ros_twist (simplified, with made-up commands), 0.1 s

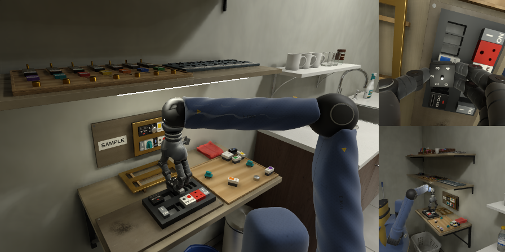R 509 156 84, 1 -1 -100, -81 -59 -1, 39, tips 0 -31 176, 15 31 178, -15 31 178. Base. Camera -209 233 602, 91 -17 -38, -17 -98 2

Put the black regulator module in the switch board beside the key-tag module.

twist: {linear: {x: -0.068, y: 0.081, z: -0.002}, angular: {x: 0.02, y: -0.05, z: -0.44}}
gripper: {position: 0.024}
thumb: {thumb_x: 0.000, thumb_y: 0.000, thumb_z: 0.000}
index: {index_x: 0.000, index_y: 0.000, index_z: 0.000}
middle: {middle_x: 0.000, middle_y: 0.000, middle_z: 0.000}
cmd_vel: {linear: {x: 0.000, y: 0.000}, angular: {z: 0.00}}
